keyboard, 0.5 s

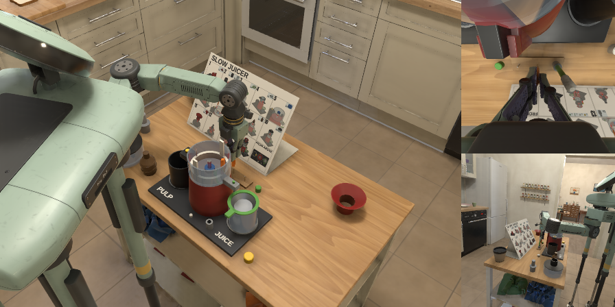R 5 991 1023, 0 100 0, -73 0 69, 4. Base. Camera 1100, 0 70 72, 100 1 0

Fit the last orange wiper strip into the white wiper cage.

> r101 x4
